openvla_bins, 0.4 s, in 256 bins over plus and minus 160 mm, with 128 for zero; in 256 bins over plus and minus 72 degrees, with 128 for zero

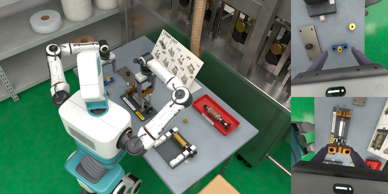R 6 -34 1603, 0 64 77, 80 -46 39, 84. L -263 -153 1864, 0 64 77, -80 46 -39, 100. Base. Camera 1422, 0 -64 -77

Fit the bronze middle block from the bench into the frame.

128 142 145 128 128 128 147 128 128 128 128 128 128 199 128 128 128
